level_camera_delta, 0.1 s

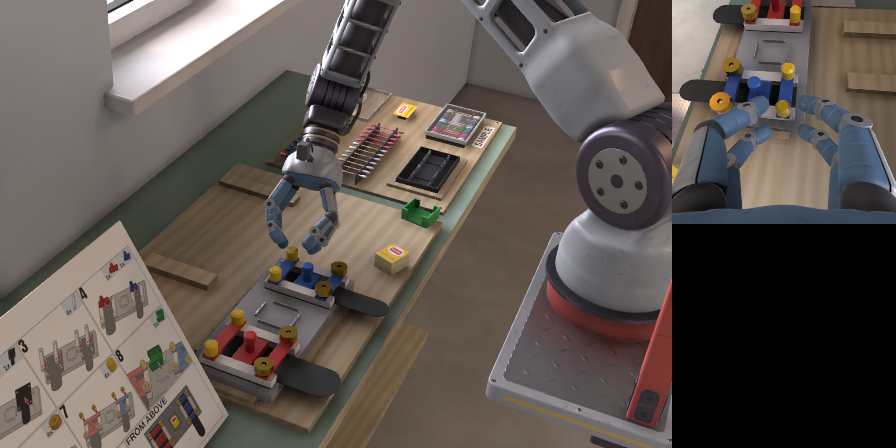R -11 825 1171, -19 69 -69, -96 2 29, 29, tips 18 -23 146, 18 23 147, -18 23 146, -18 -23 147. Camera 899, 4 56 83, 100 -6 0

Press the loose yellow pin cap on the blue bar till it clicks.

R497486496511508488491t500505500i500495500m500495500r500505500
